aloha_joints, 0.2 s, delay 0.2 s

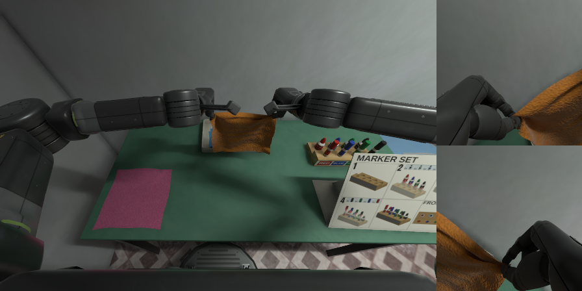R joints 93 57 -97 125 35 -65 81, 494 -183 303, 31 7 -95, 95 5 31, 0, tips 13 40 123, 16 53 124, 7 45 63, -10 43 56, -22 42 51. L joints 82 31 -85 118 30 -81 85, 495 24 302, 30 -12 -95, -95 9 -31, 0, tips 18 -42 125, 16 -52 126, 6 -45 63, -10 -43 56, -22 -42 51. Torso joints 393. Base. Head 0 52. Camera 68 -1 678, 62 0 -79, 0 -100 0
[1.423, 0.535, -1.478, 2.053, 0.524, -1.410, 1.479, 0.00, 0.018, -0.042, 0.125, 0.016, -0.052, 0.126, 0.006, -0.045, 0.063, -0.010, -0.043, 0.056, -0.022, -0.042, 0.051, 1.619, 0.999, -1.694, 2.190, 0.608, -1.130, 1.412, 0.00, 0.013, 0.040, 0.123, 0.016, 0.053, 0.124, 0.007, 0.045, 0.063, -0.010, 0.043, 0.056, -0.022, 0.042, 0.051, 0.393, 0.000, 0.000, 0.000, 0.001, 0.907]

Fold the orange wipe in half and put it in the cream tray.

[1.423, 0.536, -1.477, 2.054, 0.523, -1.410, 1.479, 0.00, 0.017, -0.061, 0.117, 0.021, -0.033, 0.117, 0.006, -0.045, 0.062, -0.010, -0.043, 0.056, -0.021, -0.041, 0.051, 1.619, 1.000, -1.694, 2.190, 0.608, -1.130, 1.411, 0.00, 0.016, 0.054, 0.118, 0.018, 0.040, 0.119, 0.007, 0.045, 0.063, -0.010, 0.043, 0.056, -0.021, 0.041, 0.051, 0.393, 0.000, 0.000, 0.000, 0.001, 0.907]
